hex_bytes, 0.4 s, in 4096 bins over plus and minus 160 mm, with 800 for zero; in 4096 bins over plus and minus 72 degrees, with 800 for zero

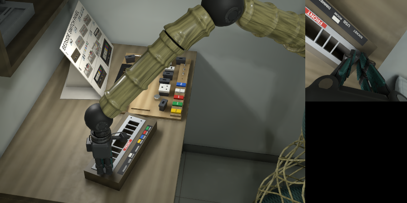R -160 1017 835, 0 100 0, 1 0 -100, 16. Base. Camera 1868, 0 65 76, 100 0 0

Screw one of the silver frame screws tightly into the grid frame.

8218587FF7FE7F72B2DBF800800800
